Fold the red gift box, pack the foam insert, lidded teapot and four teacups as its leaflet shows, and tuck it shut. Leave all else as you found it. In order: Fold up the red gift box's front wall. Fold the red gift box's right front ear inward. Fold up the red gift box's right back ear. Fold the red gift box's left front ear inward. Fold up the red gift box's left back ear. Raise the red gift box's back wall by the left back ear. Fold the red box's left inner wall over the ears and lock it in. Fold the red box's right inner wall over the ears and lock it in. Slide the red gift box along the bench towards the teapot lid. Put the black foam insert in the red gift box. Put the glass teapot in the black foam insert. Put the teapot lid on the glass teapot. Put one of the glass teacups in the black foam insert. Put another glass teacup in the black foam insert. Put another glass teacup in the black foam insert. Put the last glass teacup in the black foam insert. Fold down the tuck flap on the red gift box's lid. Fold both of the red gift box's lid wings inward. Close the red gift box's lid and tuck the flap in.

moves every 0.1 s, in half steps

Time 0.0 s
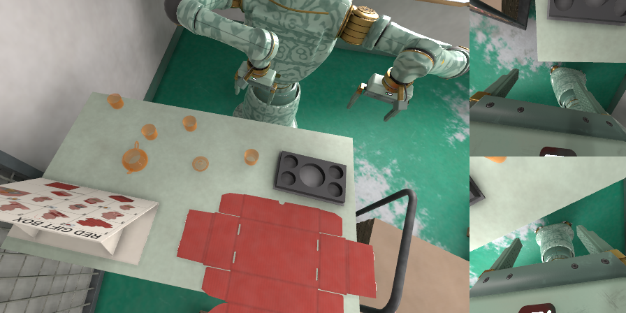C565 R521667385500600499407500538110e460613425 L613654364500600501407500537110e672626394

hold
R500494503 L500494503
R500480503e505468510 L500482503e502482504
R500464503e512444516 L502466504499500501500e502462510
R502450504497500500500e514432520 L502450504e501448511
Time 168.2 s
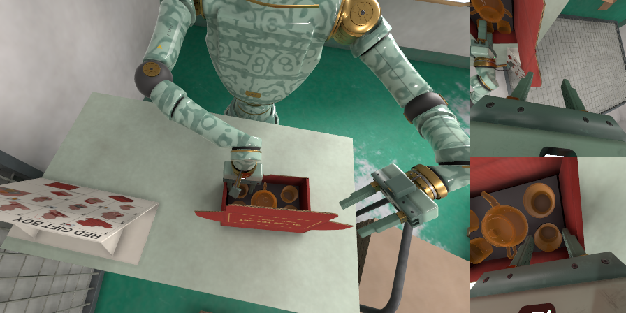C565 R511683305499598482400500506057e452614354 L563621271421549462519461410056e635628350

R500426506
R499414507
R496414507500496500492
R480432498493478499500
R460454488486458498489
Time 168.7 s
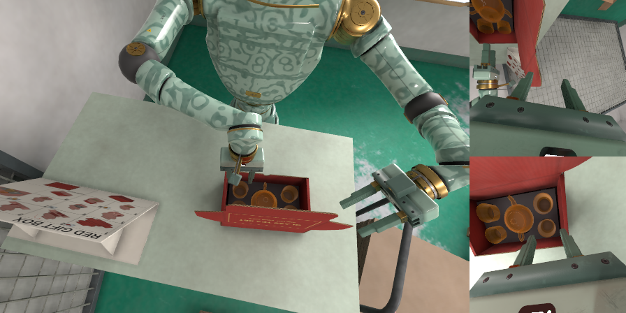C565 R508663305501598479400500495038e447603354 L564621272421548463519461410056e635628350

R438470480480442498500
R423478475473434500488
R419480474468430503500
R420480472465428506489
R427480462463430512500
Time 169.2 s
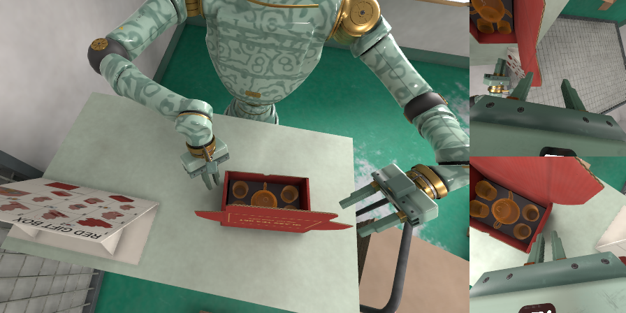C565 R488657298518590459421488439015e424609365 L563621272421548462519461410056e635628350

R435478450461432514492
R448478435457434515500
R457478422454436518495e485522516
R464478417452440521500e498518506
R465476419452444521500
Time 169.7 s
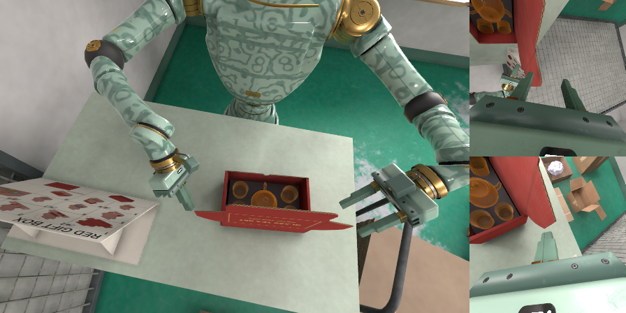C565 R476652279533574442470450419000e417616371 L564621272421549462519461410056e635628350

R469478427455452521500
R475482438462462519500
R486488464475478513500
hold
R500498500
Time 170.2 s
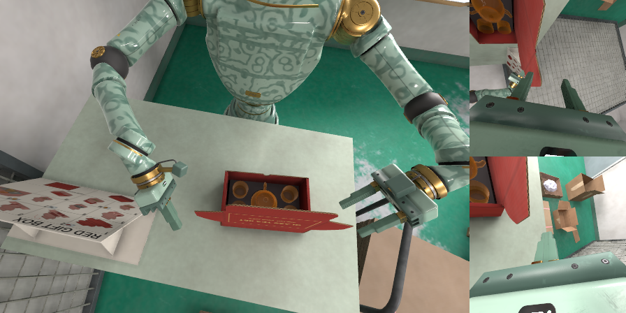C565 R471649269539565435496431428000e419619371 L563621271421549462519461410056e635628350

R500500500499500499500
hold
hold
R501498501
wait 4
R503498503
hold
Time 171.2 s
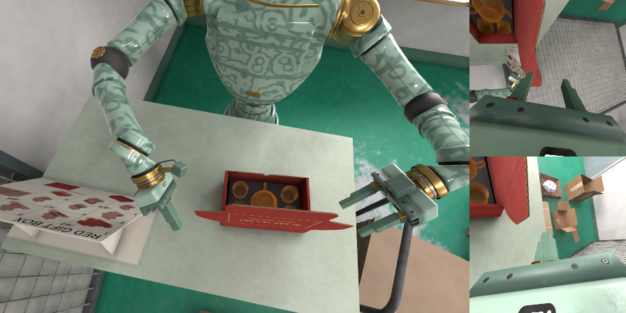C565 R471649269540564435495430428000e419620371 L563621271421549462519461410056e635628350

hold
hold
L480510501
L459522504
L448528505
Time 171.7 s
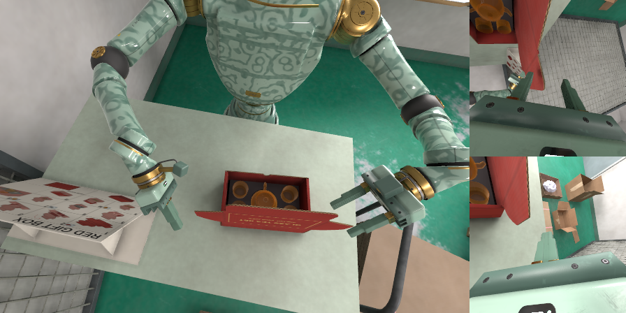C565 R472649269540564435495430428000e419620371 L558624272421549463519461410056e634629349

L452526509500502500500
L473516522500514500500e487516497
L493506539499528501460
L503502551492532501460
L505506555484530497460
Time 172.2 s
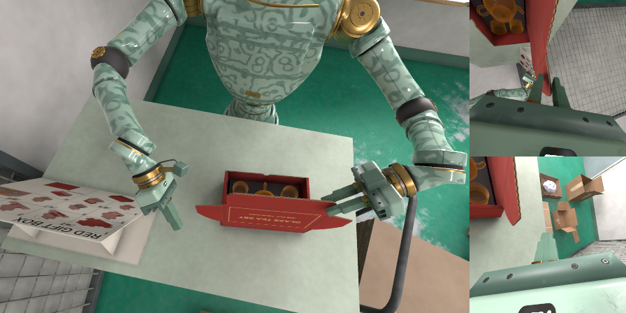C565 R472649269540564435495430429000e419620371 L554627280415547475503457410017e632632349

L500518548473522495481
L499520534463512497500
L499518523449504500500
R500500500 L498522517438500504500e508566558
L499522513432500504500e493580563
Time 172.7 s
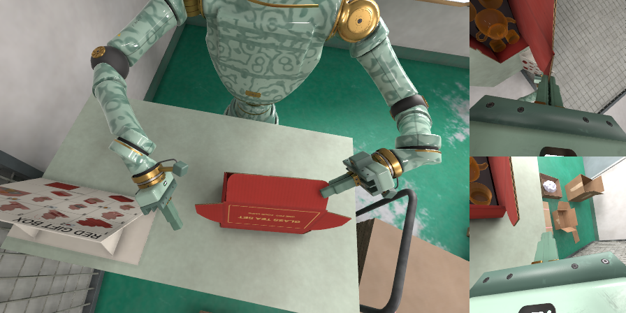C565 R472649269540564435495430428000e419620371 L554631288414534463497423436002e637642360

L496522510431500503500e477586562
L498522509429500504500e461588562
L499522507429500504500e446588561
L500520506429500504500e431584557
L500520500429498504500e417578549
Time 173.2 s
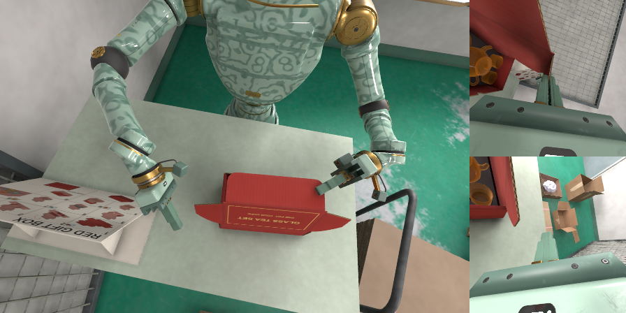C565 R471649269540564435495430428000e419620371 L554636290413504452499400493002e627664376

L500518497432498504500e410566538
L500516497437498505500
L500514497439498505500
L500512497451498504500
L499500499490498502500
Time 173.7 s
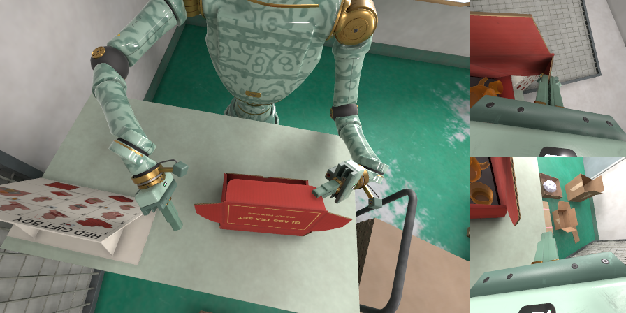C565 R471649269540564435495430428000e419620371 L554641289413478456503409541002e607675382

L500488503533498499500
L499480507554500497500
L503480508555500498517e580458485
L513482512545502497500e572458488
L528486519534502498524e564462500
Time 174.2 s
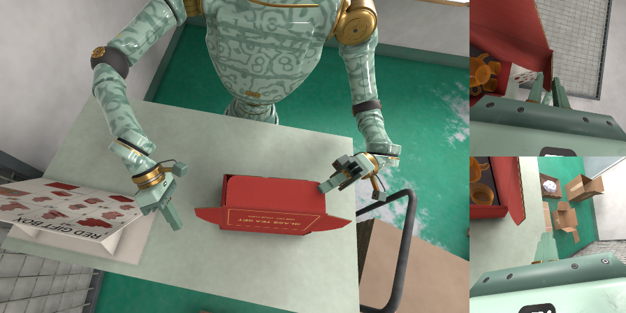C565 R471649269540564435495430428000e419620371 L556637291413501450500400498031e623668380

L547490528523502499500e557470521
L554490532508500497503
L535486520490500481500
L509482502475502465500
L494476492467504452500
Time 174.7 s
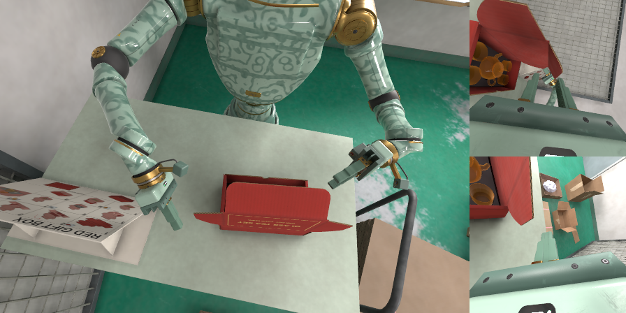C565 R472649269540564435495430429000e419620371 L564633295414511450487401499034e635660382

L492474491463506446497
L493468493461510442500e525444447
L493466493461514439500e521440443
L494466492459518437500e516432439
L494468492459522435496e507430437
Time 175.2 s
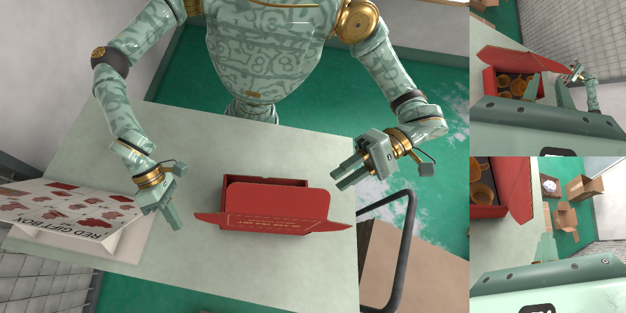C565 R471649269540564435495430428000e419620371 L562625292423541450438432540027e641644368

L492468491462528434500e496432432
L489468488465532434500e480436429
L486472485466534436500e467440428
L483474483469538435497e456446429
L482480481473542436500
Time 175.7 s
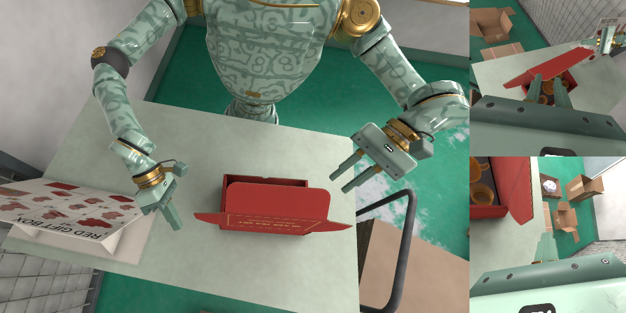C565 R471649269540564435495430428000e419620371 L558618288441567455434491574024e635628350

L480484477475546438500
L479492476478548440500
L477496477482548444497
L476500479485546447500
L479500479489546453500
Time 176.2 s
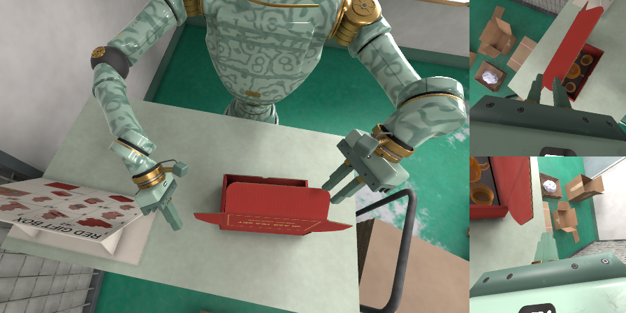C565 R471649269540564435495430428000e419620371 L552617282463586464478530593021e620616336

L482500481492542458500
L485502484495536466500
L491500492497522479500
hold
hold
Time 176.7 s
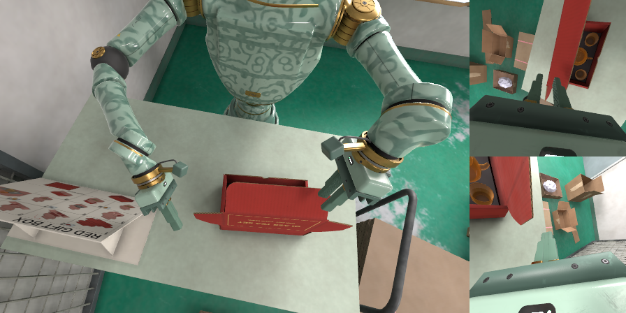C565 R471649269540564435495430428000e419620371 L550617279474591469506534594021e611609331

hold
hold
hold
L490524499500498500500e490524499
L482546500500496500508
L483554507
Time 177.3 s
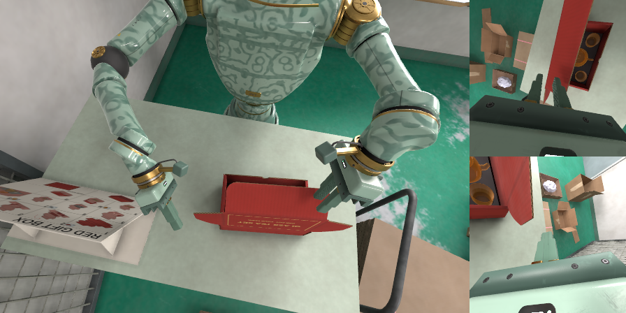C565 R471649269540564435495430429000e419620371 L549621279474591468505534594021e609614331

L492550515499498501516
L500548518
L500552518500500500510
L499554513
L499554507501500499507
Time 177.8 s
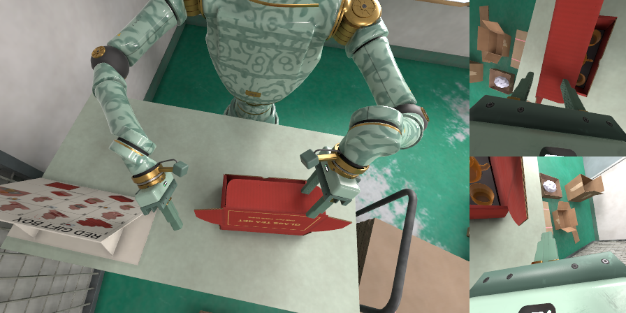C565 R472649269540564435495430428000e419620371 L547636283474591468504534594055e613623334

L499550499506500500500e495536509
L499548489508500499490
L499546480510500501500
L498542475511500499476
L497534473511500499500
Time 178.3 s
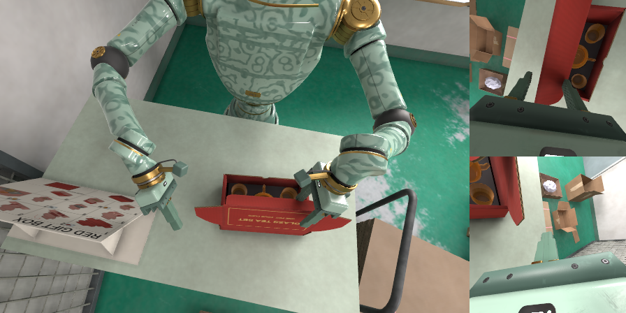C565 R471649269540564435495430428000e419620371 L547646280474593474504528596061e609629335

L498526475511500499465
L499516483508500499500
L501506490
hold
L501504499497500500496
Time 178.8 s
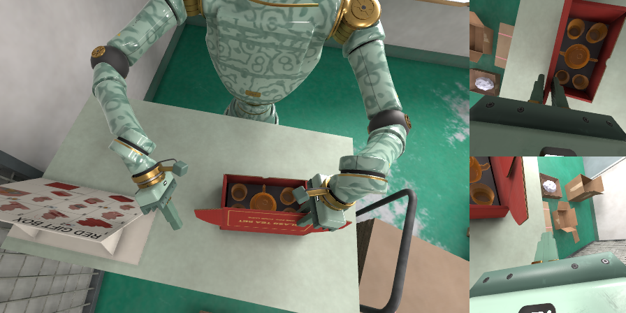C565 R471649269540564435495430429000e419620371 L547650276475595482504520598015e605628333

L502488513489500501500
L502468525480500501537
L502444528479500500500
L502432525483500501539
L501430514489500501500
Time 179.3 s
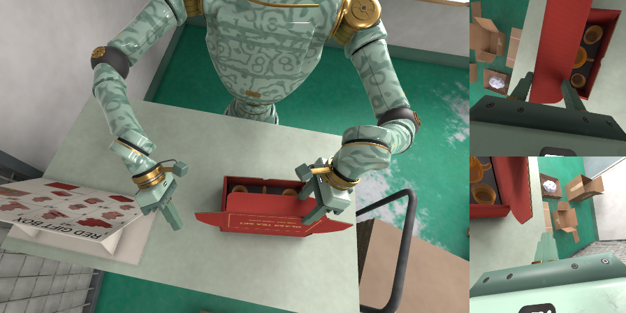C565 R472649269540564435495430429000e419620371 L547641281475592470504532595057e611626335

L499432504494500500500e498462487
L501430499e491458486
L505434497499500501496
L534456485493502505500
L567484469485506508484
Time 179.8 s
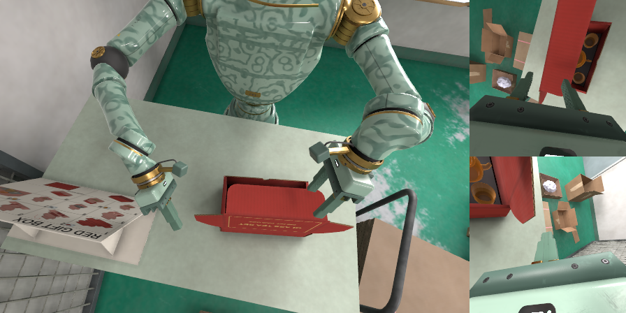C565 R471649269540564435495430429000e419620371 L548625281474591467504535594057e612617333

L594500457479506511500
L603508452477506511469e551556539
L599524454475506513500
L591548457474506512485
L576574463474506512500
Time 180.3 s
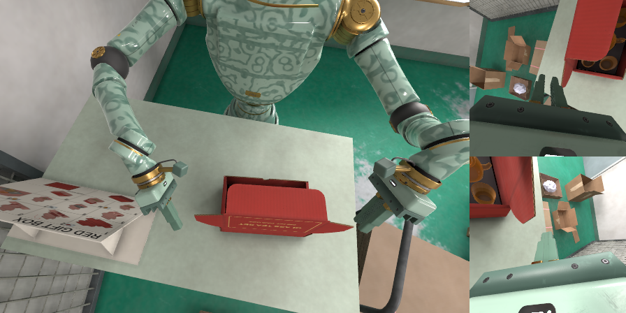C565 R471649269540564435495430428000e419620371 L572628269462579453504553585013e625632344

L558590471475506510489
L544590477476504509500
L534578482479502508500
L521548492488502505500e493542532
L507520498
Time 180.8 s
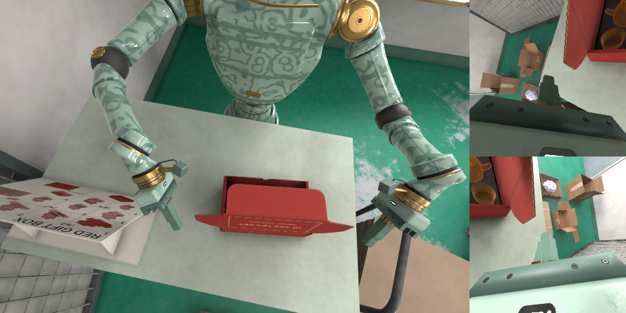C565 R472649269540564435495430428000e419620371 L586650263453565440503569572000e628649357

hold
hold
hold
hold
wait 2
L499496501
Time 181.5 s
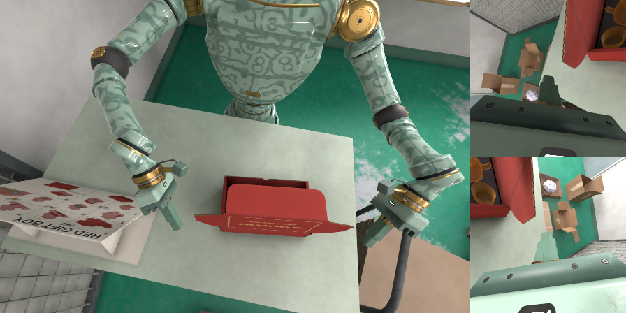C565 R471649269540564435495430428000e419620371 L586650263453565440503569572000e627649357

hold
L499498501
hold
hold
R525504498500498500500 L482504508
R548510497500494500500 L467508516500498500500
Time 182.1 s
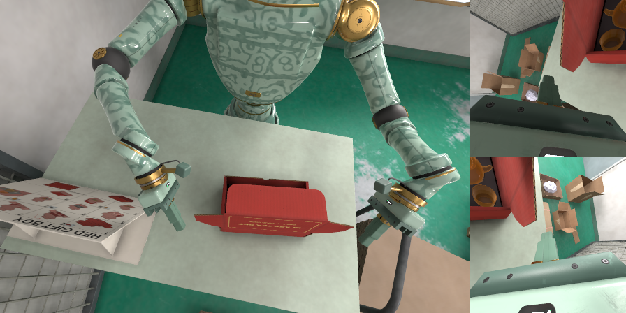C565 R475650269541564435496430428000e420620370 L583651264453565440503569572000e627650357

R549512508 L466510526
R534506525 L474506533
R524502537 L478502540
R521502540500498500500 L483500541
R530500542503496497500 L476500543502504504500
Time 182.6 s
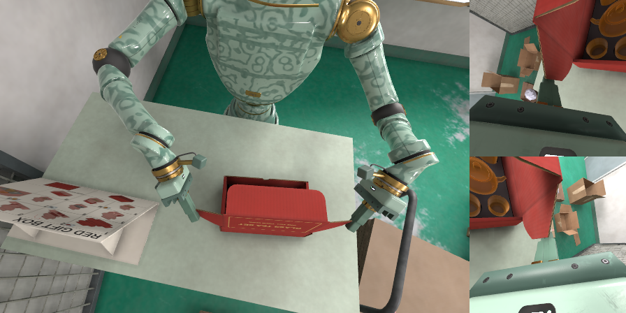C565 R482651276541565436498430428000e419621371 L578652273455565439503570572000e629653362

R538498539505496494510 L467498540505506507510
R537492530508494494507 L465492533507506507507e499502499
R537486522509492492512 L465486522510508506512e493494486
R536480510507490493500 L464480511507510507500e490488478
R536480502505488494526 L466480505506512505518e487488475
